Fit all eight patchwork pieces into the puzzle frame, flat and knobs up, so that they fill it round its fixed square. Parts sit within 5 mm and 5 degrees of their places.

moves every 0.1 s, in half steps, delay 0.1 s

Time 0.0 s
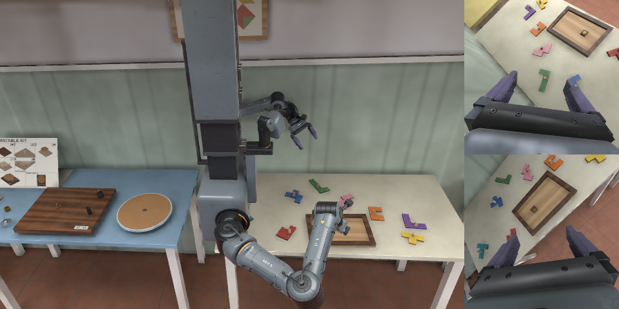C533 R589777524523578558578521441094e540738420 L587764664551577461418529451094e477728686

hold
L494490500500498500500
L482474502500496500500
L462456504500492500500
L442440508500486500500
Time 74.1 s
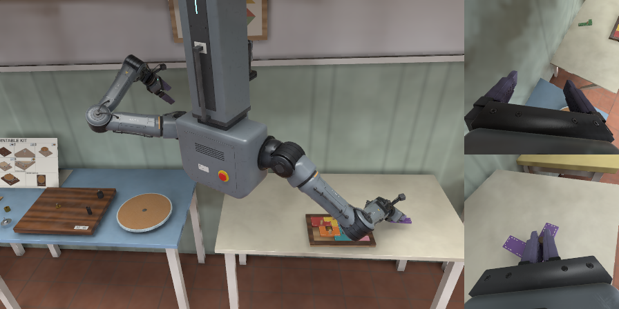C533 R681815572571562534543500410013e596740486 L412687671551577539526529408094e355668579

R394502485500498500500
R392502485500498500500
R394502483500496500500
R394502483
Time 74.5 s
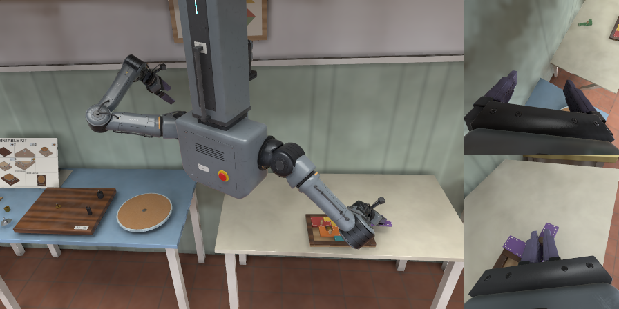C533 R657815568570562536545500411013e592736475 L412687671551577539526529408094e355668579

R394502485500498500500
R392502485500498500500e470514480
R394502485500498498500
R392502485500496498500
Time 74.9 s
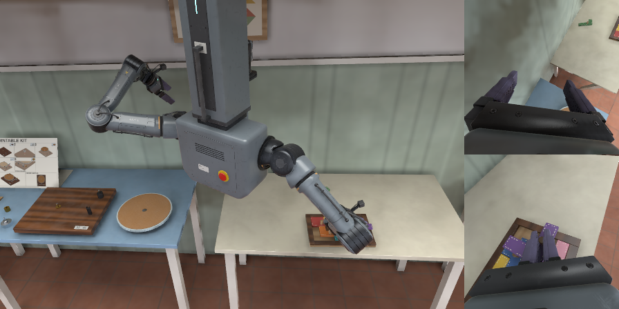C533 R633815565569562537547500412013e588736469 L412687671551577539526529408094e355668579

R394500485
R396500485500498500500
R404502487500498500500
R416502489
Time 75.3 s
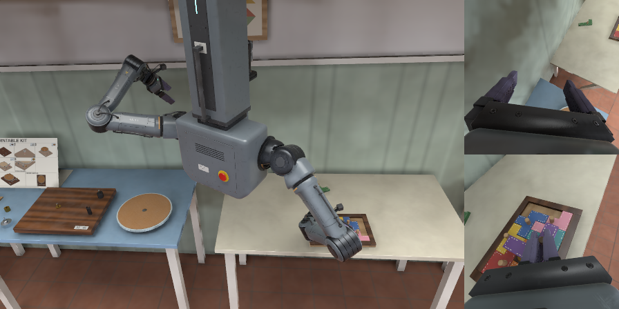C533 R609815561568562539549500413013e578742466 L412687671551577539526529408094e355668579

R436506491500498498500
R454514494
R470520496
R480522498
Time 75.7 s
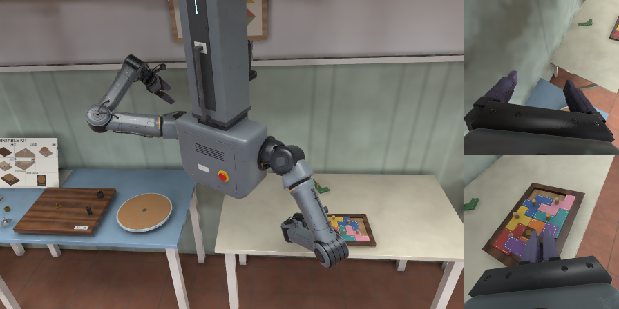C533 R594816559568562540550500414013e568747465 L412687671551577539526529408094e355668579

R490520498
R496514500
R500506500
hold
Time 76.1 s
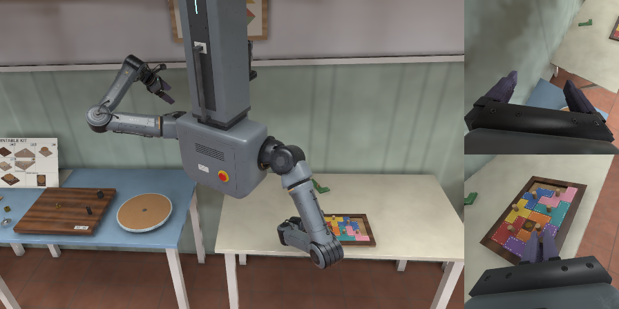C533 R591820559568561540550500414013e566749466 L412687671551577539526529408094e355668579

hold
R500500500
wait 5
R500502500
hold
R500502500
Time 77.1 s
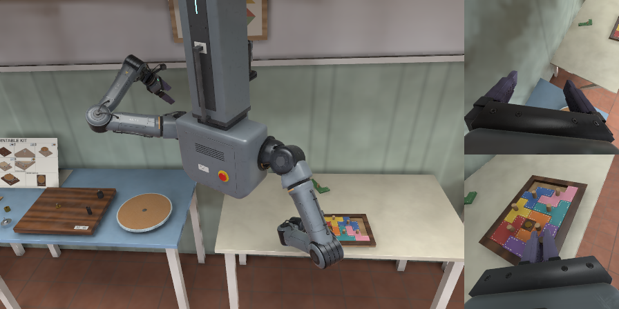C533 R591821559568562540550500414013e566749466 L412687671551577539526529408094e355668579

R500504500
R500506500
R500508500
R500510500
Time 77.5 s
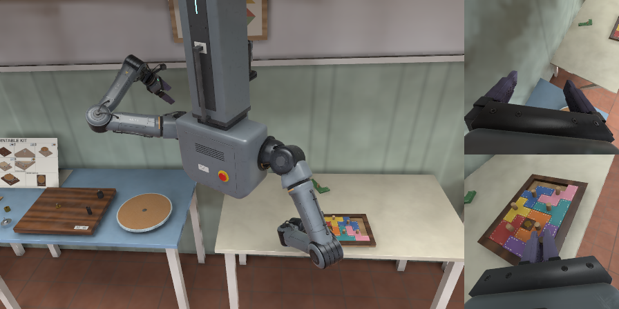C533 R591822559568562540550500414013e565750466 L412687671551577539526529408094e355668579

R500512500
R500512500
R500510500
R500510500
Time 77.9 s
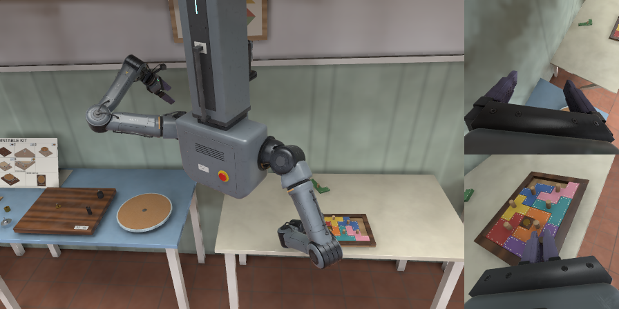C533 R591825559568561540550500414013e565750467 L412687671551577539526529408094e355668579

R500508500
hold
hold
R498502500500500500511
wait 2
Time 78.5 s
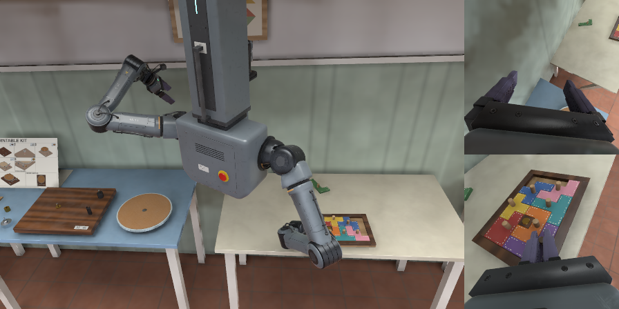C533 R591826559568561540550500414013e565751467 L412687671551577539526529408094e355668579

hold
hold
hold
hold
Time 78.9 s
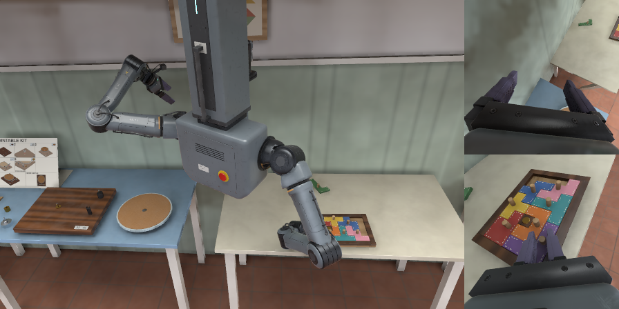C533 R591826559568562540550500414024e564751467 L412687671551577539526529408094e355668579

hold
R502474500
R502448500
R500436500
R500438500500500500519
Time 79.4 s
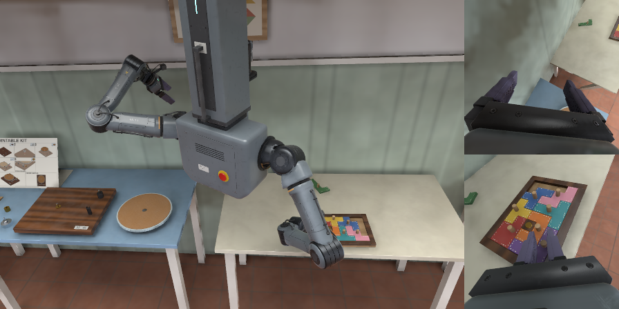C533 R591819558568562540550500414024e566749466 L412687671551577539526529408094e355668579

R502460500
hold
hold
hold
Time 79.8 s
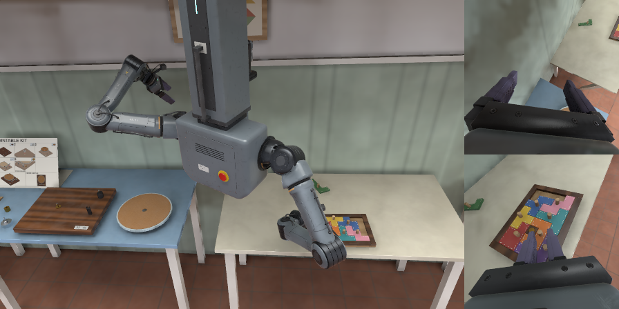C533 R591812558568562540551500414029e567747464 L412687671551577539526529408094e355668579

hold
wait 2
B502503502
B506510507
B512520514
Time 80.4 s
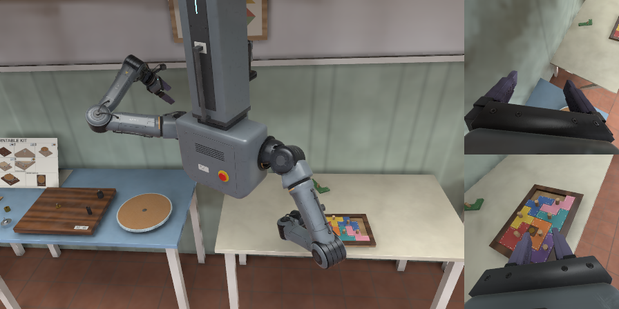C533 R591812559568562540551500414043e567747465 L412687671551577539526529408094e355668579

R498500504 B519531521
B524541526
B528548531
B530552534
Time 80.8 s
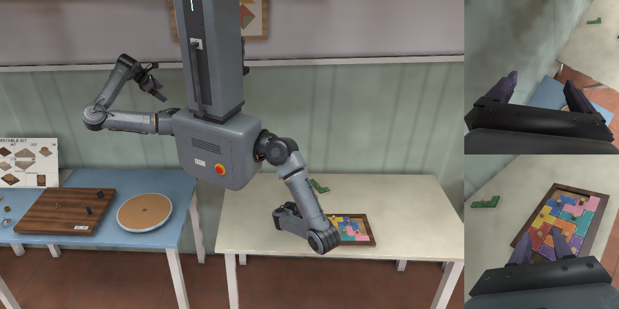C533 R584812579565562544556500417043e566747484 L399687680549577542531529410094e347668585

B531553536
B531553536
B529550534
B527545530
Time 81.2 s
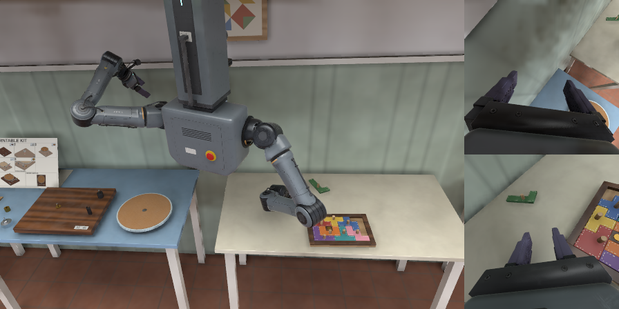C533 R568812615560562551564500423043e560747518 L373687695544577547541529414094e332668595

B523538525
B517530520
B511520514
B505508506
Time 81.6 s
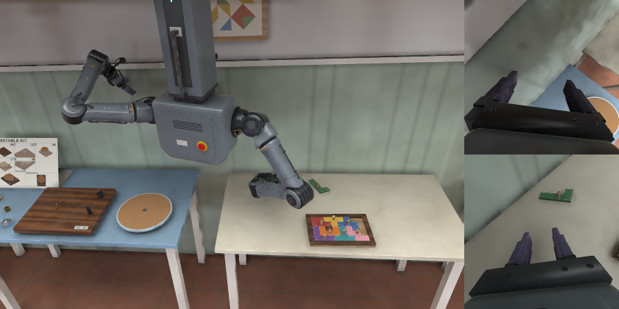C533 R553812640556562555570500429043e553747543 L352687704540577550548529417094e320668601

hold
hold
hold
hold
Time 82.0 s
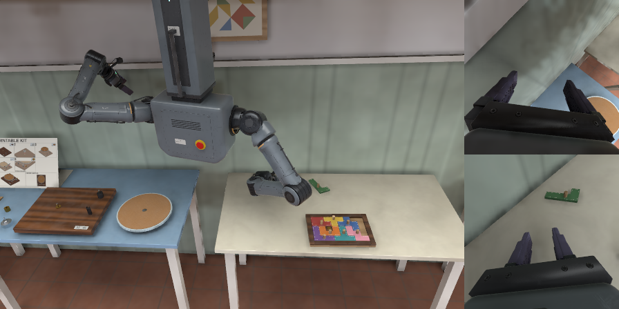C533 R552812643555562556571500430043e552747545 L350687705539577551549529418094e318668601

hold
R506502502500496500500
R514506504500490500500
R528506510500484500500
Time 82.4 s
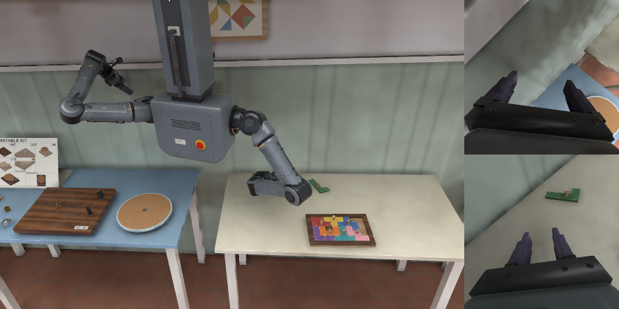C533 R552812643555562557572500431043e554746545 L350687705539577551549529418094e318668601

R536508514500476500500
R546506516500468500500
R550506516500464500500
R552504516500464502500
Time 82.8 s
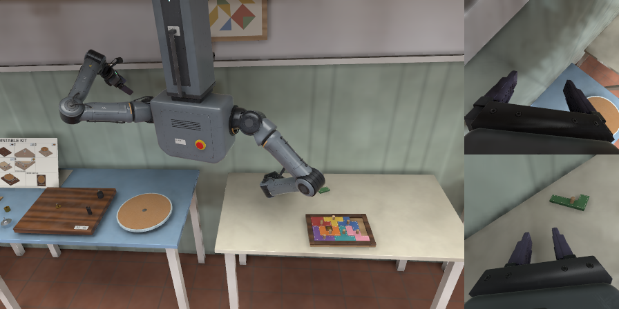C533 R559814646544561565583500444043e568734548 L350687705539577551549529418094e318668601

R550502516500464502500
R552498516500464500500
R552498514500464500500
R552500514498464502500
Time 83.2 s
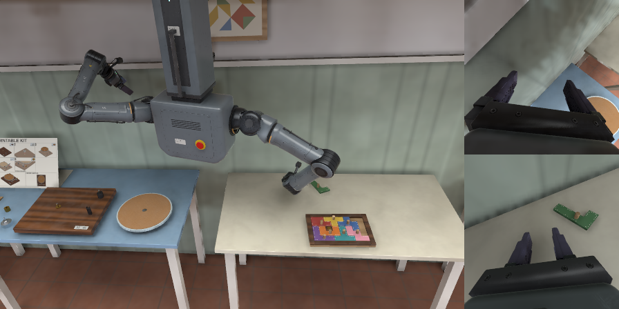C533 R571814649525561575595500469043e582716553 L350687705539577551549529418094e318668601

R552500514498464500500
R552500514500462500500
R550500514500462500500
R552500514500464500500
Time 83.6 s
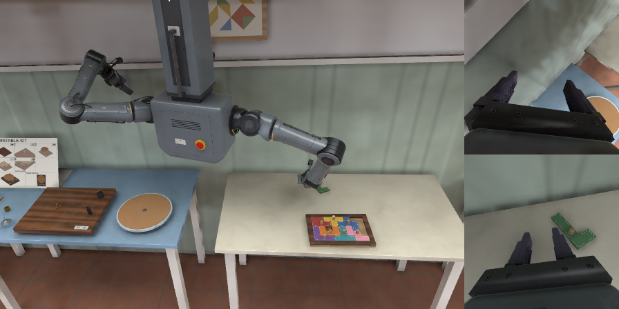C533 R583814652503562579600500496043e587707558 L350687705539577551549529418094e318668601

R550502512500464500500
R548506510500466500500
R546510510500468500500
R538518510500474500500
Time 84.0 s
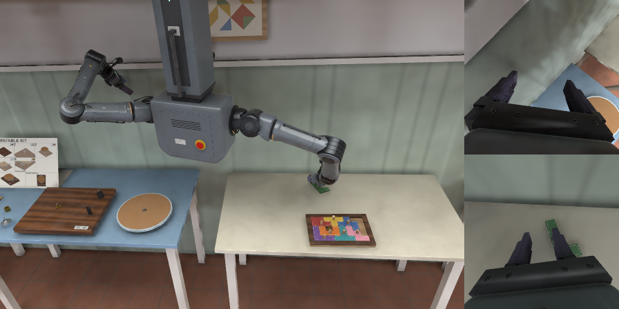C533 R594815655482562577597500524043e588709561 L350687705539577551549529418094e318668601

R530522508500480500500
R518522504498486500500
R512518502498492500500
R506512500500496500500
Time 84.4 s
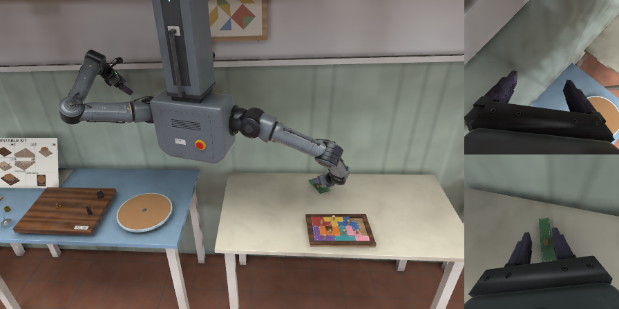C533 R601819657469561573592500539043e587717566 L350687705539577551549529418094e318668601

R502504500500498500500
hold
hold
R500502500
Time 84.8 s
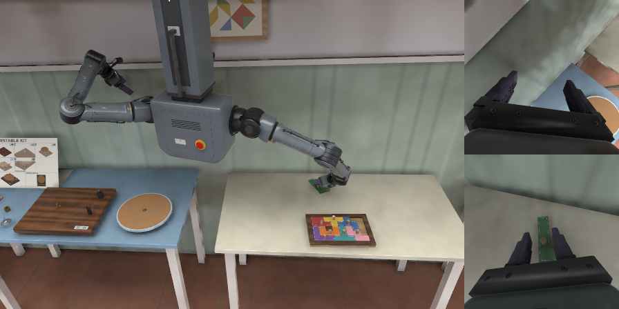C533 R602820657468562572591500541043e587718567 L350687705539577551549529418094e318668601

hold
R498502502500500500494
R498510506
R496522510
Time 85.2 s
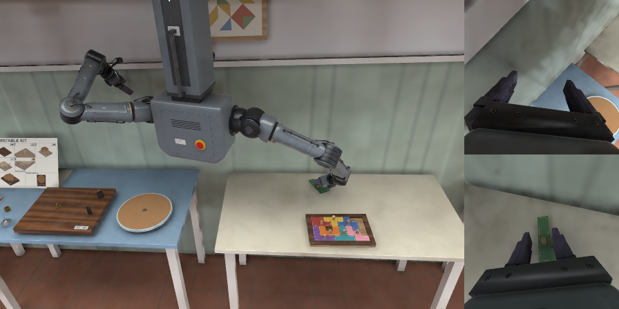C533 R602821657468562572591500541043e586719568 L350687705539577551549529418094e318668601

R494530512
R494532512
R496526506
R500516502
